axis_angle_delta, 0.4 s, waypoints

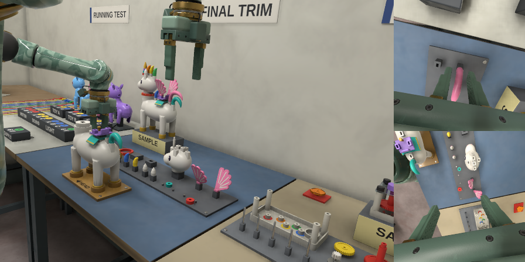R 481 -193 302, 0 0 -100, 100 -7 0, 76. L 552 246 49, 0 0 -100, 100 -7 0, 28. Base. Camera -50 -652 355, 77 59 -25, 62 -78 8

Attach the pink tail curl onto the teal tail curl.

right position: 0.0 0.0 0.0
left position: 0.0 0.0 -0.9; rotation: 0.39 -0.92 -0.05 0.5
base: 0.0 0.0 0.0
